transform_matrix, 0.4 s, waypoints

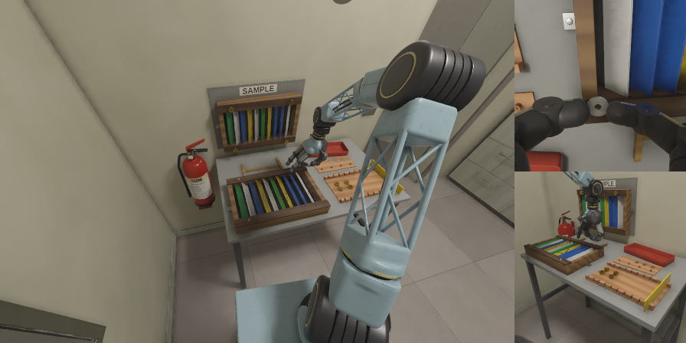R 707 -183 122, -1 8 -100, -2 100 8, 15, tips 0 -22 157, 30 101 173, 0 16 160, -30 101 173. Base. Camera 21 191 796, 71 -10 -70, -15 -99 0
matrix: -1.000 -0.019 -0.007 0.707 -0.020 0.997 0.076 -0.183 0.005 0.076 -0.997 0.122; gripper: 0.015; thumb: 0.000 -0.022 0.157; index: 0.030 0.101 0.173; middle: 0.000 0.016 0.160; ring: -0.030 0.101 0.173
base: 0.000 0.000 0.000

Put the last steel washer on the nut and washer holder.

matrix: -1.000 0.012 0.009 0.804 0.013 0.995 0.101 -0.321 -0.007 0.101 -0.995 0.114; gripper: 0.000; thumb: 0.000 -0.020 0.157; middle: 0.000 0.011 0.158
